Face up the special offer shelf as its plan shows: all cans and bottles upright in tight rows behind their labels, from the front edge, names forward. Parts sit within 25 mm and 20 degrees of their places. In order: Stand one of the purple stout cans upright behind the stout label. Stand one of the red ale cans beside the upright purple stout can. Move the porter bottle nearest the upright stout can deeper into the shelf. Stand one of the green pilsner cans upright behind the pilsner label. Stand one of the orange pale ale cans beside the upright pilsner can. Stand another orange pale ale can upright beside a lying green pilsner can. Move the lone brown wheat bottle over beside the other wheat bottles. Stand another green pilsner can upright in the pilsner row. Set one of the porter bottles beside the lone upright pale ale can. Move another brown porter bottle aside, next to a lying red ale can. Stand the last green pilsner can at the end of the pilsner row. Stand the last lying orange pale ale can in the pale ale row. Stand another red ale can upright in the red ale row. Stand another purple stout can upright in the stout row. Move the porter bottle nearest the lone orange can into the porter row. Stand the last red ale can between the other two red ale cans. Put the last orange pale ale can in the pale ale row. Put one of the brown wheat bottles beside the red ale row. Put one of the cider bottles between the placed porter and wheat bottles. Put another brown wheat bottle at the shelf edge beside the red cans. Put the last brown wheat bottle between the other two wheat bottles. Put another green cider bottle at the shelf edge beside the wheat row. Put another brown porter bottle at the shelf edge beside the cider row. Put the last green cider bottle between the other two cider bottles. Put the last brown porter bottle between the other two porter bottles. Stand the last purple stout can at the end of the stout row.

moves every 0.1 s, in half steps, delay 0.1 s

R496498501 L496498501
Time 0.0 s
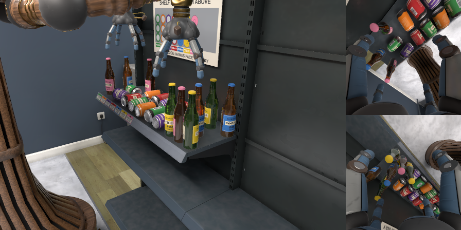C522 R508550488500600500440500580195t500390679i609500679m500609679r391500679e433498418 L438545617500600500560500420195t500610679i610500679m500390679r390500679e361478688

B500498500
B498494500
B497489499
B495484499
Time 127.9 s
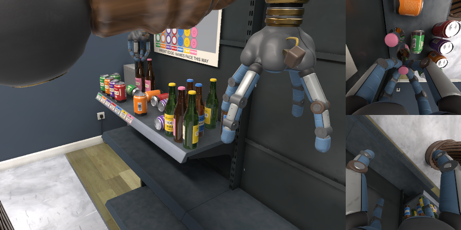C522 R547550367500600500444500583195t500390679i609500679m500609679r391500679e469499300 L452569651500600500481500402019t500518678i518500679m500480679r479500679e363481597

L496434499t500476484i466500475m500536475r536500474e511474491
L496404499t500474482i463500472m500539471r540500471e513462487
L496376499t500472481i461500470m500541469r541500469e516454484
L495362496e522450480
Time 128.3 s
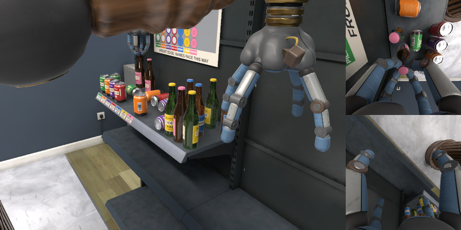C522 R547550367500600500444500583195t500390679i609500679m500609679r391500679e469499300 L452557651500600500480500402019t500518678i518500679m500480679r480500679e362473595

L498356489e526448475
L503356478e528452474
L509364461e524464479
L511380443e520462477
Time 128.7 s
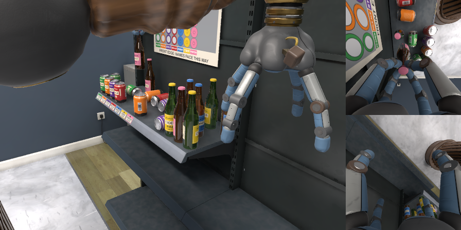C522 R547550367500600500444500583195t500390679i609500679m500609679r391500679e469499300 L452526649501600501480501402019t500518678i518500678m500480679r480500679e364460590

L516408423e510472482
L520434405e503484491
L525464390e500498500
L530484377e504512506
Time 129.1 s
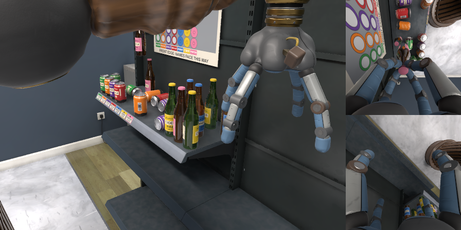C522 R547550367500600500444500583195t500390679i609500679m500609679r391500679e469499300 L456505632500600501481501402019t500518678i518500678m500480679r480500679e362452587

L532494369e511514504
L532498365e518504496
L533498361e530514498
L533496361
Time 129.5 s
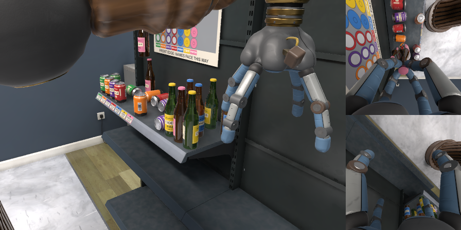C522 R547550367500600500444500583195t500390679i609500679m500609679r391500679e469499300 L464504604500600501481501402019t500518678i518500678m500480679r480500679e362452587

L532496363
L532498365e549496481
L529508374e556508484
L526520388e558532492
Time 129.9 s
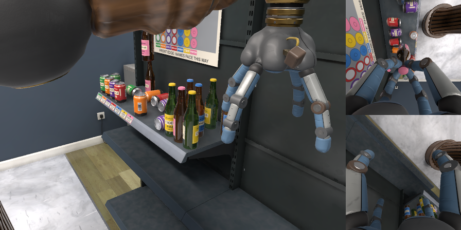C522 R547550367500600500444500583195t500390679i609500679m500609679r391500679e469499300 L472504573500600501481501402019t500518678i518500678m500480679r480500679e369453585

L521538408e554538496
L517556426e544532496
L511574444e534534499
L505588460e528542505
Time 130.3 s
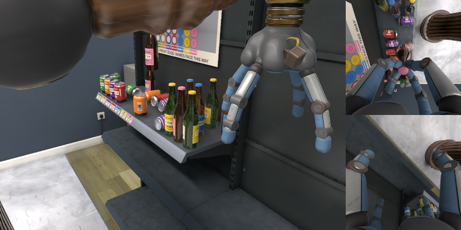C522 R547550367500600500444500583195t500390679i609500679m500609679r391500679e469499300 L478512552500600501481501402019t500518678i518500678m500480679r480500679e379458584

L502598477e519550511
L499602491e514554513
L496604499e513554513
L496604501e511556512
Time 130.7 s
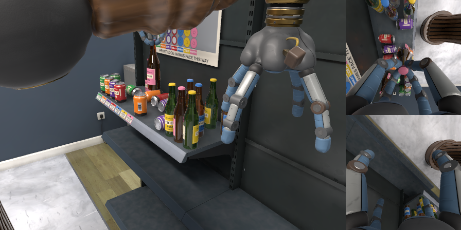C522 R547550367500600500444500583195t500390679i609500679m500609679r391500679e469499300 L480535546500600501481501402019t500518678i518500678m500480679r480500679e383468586

L496600501t499473482e511556510
L496590499e510550508
L494574498e509542505
L494558500e509538503
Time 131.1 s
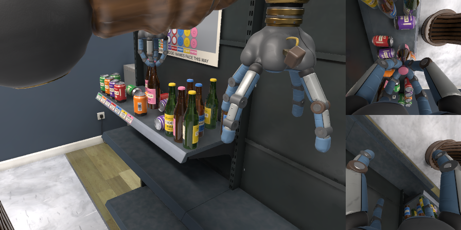C522 R547550367500600500444500583195t500390679i609500679m500609679r391500679e469499300 L480558546500600500481500402019t500518678i518500678m500480679r480500679e384480589

L496538501e508524501
L496522501
L496508501
L496502501t500479487i469500479m499532478r533500478
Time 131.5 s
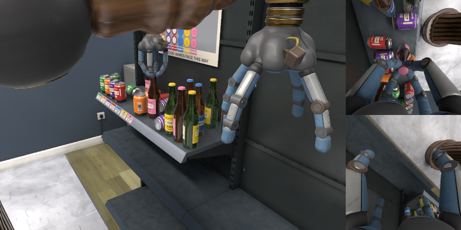C522 R547550367500600500444500583195t500390679i609500679m500609679r391500679e469499300 L480569546500600500481500402019t500518678i518500678m500480679r480500679e385485589

Lt500493496i489500494m500512494r512500494
Lt500501500i501500500m500499500r499500500
Lt500501500i501500500m500499500r499500500
Lt500501500i501500500m500498500r499500500
Lt500501499i501500499m500498499r499500499
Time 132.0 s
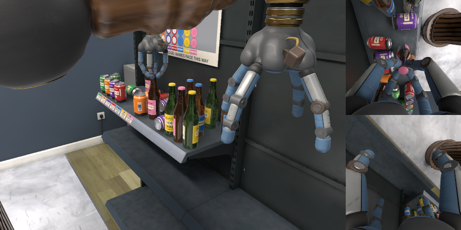C522 R547550367500600500444500583195t500390679i609500679m500609679r391500679e469499300 L480569546500600500481500402024t500521679i521500679m500477679r477500680e385486590

Lt500505499i506500499m500495499r495500499
Lt500507499i508500499m500494499r493500499
Lt500508500i507500500m500496500r496500500
Lt500504501i503500501
Lt500500501
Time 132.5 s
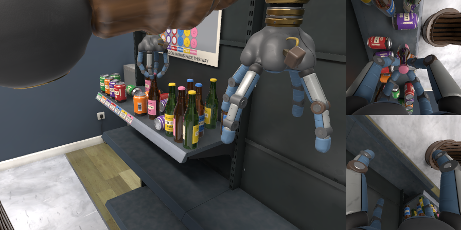C522 R547550367500600500444500583195t500390679i609500679m500609679r391500679e469499300 L480569546500600500481500402036t500528678i527500678m500472678r472500678e385486590

hold
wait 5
L495498502
hold
hold
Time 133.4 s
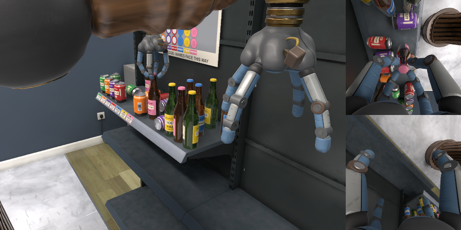C522 R547550367500600500444500583195t500390679i609500679m500609679r391500679e469499300 L479569546500600500481500402036t500528679i528500679m500472678r472500679e385486590

hold
L495466502t500502500i502500500m500498501r498500500
L495432507
L493420519m500499500e491460497
L490428535e485464499
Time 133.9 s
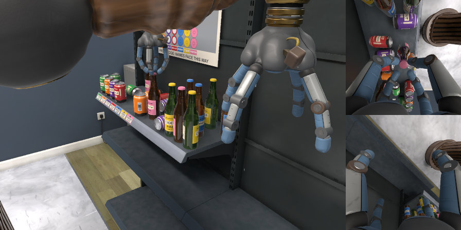C522 R547550367500600500444500583195t500390679i609500679m500609679r391500679e469499300 L479562547500600500480500402039t500529679i529500679m500471679r471500679e384483590

L488456559e477484507
L485486581e470502513
L483500604501500498500e464510517
L480500620e460512518
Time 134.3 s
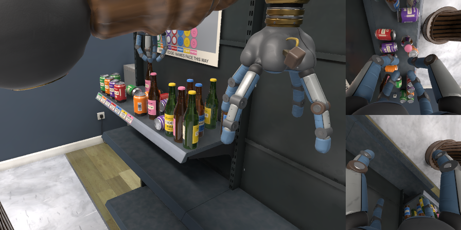C522 R547550366500600500444500583195t500390679i609500679m500609679r391500679e469499300 L477552559500600500481500402039t500530679i530500679m500471679r470500679e377478591

L478500632503498499500e461512516
L476498638503498497500e468512514
L476498638e473514512
L476500638e483512507
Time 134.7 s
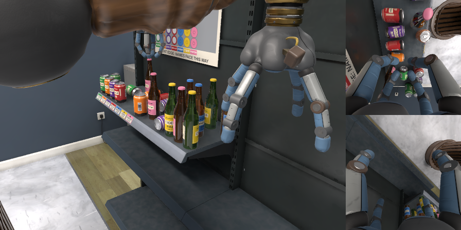C522 R547550367500600500444500583195t500390679i609500679m500609679r391500679e469499300 L473552588502600501481501402039t500530679i530500679m500471679r470500679e367480596

L476500636503500497500e492512506
L478500632e497514503
L479506616
L481514597504500499500
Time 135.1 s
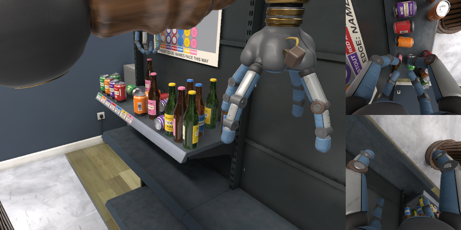C522 R547550367500600500444500583195t500390679i609500679m500609679r391500679e469499300 L469552618504600501481501402040t500530679i530500679m500471679r470500679e363483597

L487522574
L491528552
L494520530503500497500
L495510513
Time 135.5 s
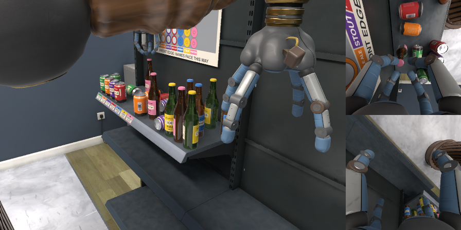C522 R547550367500600500444500583195t500390679i609500679m500609679r391500679e469499300 L466557635503600502481502402040t500530679i530500679m500471679r470500679e365488598

hold
L496500499502500501500
hold
hold
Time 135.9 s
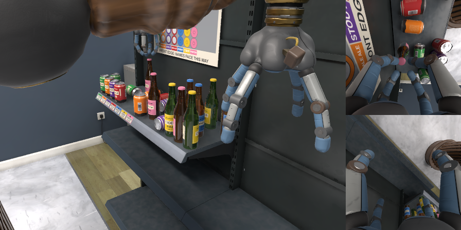C522 R547550367500600500444500583195t500390679i609500679m500609679r391500679e469499300 L466558637504600503481504402040t500530679i530500679m500471679r470500679e364489598

hold
hold
L497514501e510506497
L497530501e513512498
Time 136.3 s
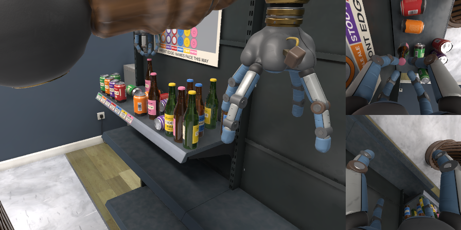C522 R547550367500600500444500583195t500390679i609500679m500609679r391500679e469499300 L466559637504600503481504402040t500530679i530500679m500471679r470500679e364489598

L497544501
L499548502t500497500i497500500m500502500r503500500
L499534502t500491500i491500500m500508500r508500500
L498516499t500495500i494500500m500504500r505500500
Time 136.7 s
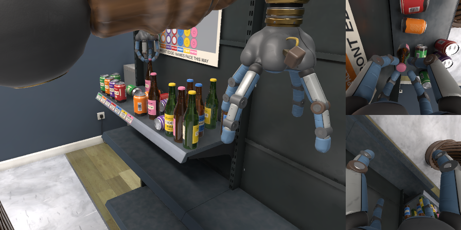C522 R547550367500600500444500583195t500390679i609500679m500609679r391500679e469499300 L467568637504600503481504402037t500528679i529500679m500471679r471500679e365493598

Lt500494500i494500500m500505500r505500500
Lt500495500i499500499m500501500r505500500
Lt500495500r505500500
L496500501t500494500m501500500r506500500
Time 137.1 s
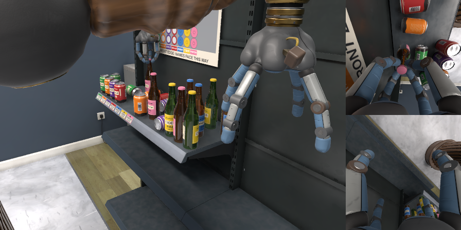C522 R547550367500600500444500583195t500390679i609500679m500609679r391500679e469499300 L467569637504600503481504402025t500520679i524500680m499475679r478500679e365494598

Lt500494500r506500500
Lt500499500r506500500
Lt500498499m500502499r502500499
Lt500487493i483500491m500518491r516500490
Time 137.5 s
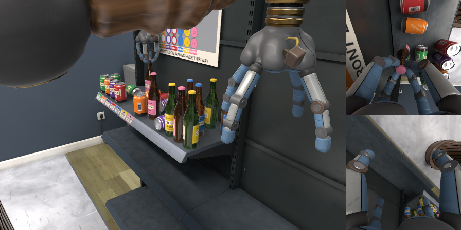C522 R547550367500600500444500583195t500390679i609500679m500609679r391500679e469499300 L467569637504600503481504402023t500517680i525500679m500474680r483500680e365494598

Lt500477485i468500480m500533480r530500478
L496492501t500470479i458500470m500542470r539500469
L499464497
L501426490t500472480i460501471e511464493
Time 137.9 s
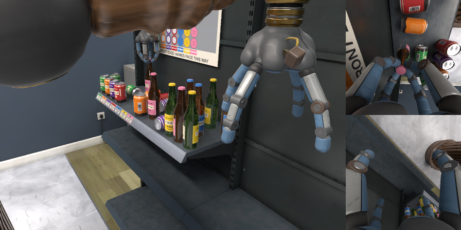C522 R547550367500600500444500583195t500390679i609500679m500609679r391500679e469499300 L466569637504600503481504402018t500514678i523499678m500476679r485500678e365494598

L509388474e515444488
L514376458500498500500e525438483
L522410442e531456483
L533456429500496500500e532478486
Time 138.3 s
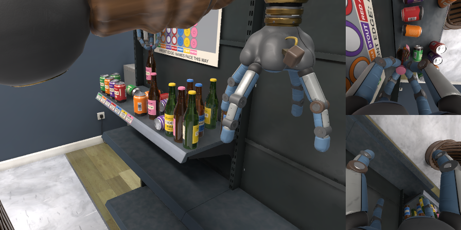C522 R547550367500600500444500583195t500390679i609500679m500609679r391500679e468499300 L470546631505600504482504402018t500514678i523499678m500476679r485500678e366483597

L543488413e534494486
L549494401498496499500e544494483
L552496387498494499500e547492480
L555494377500494500500e557494475
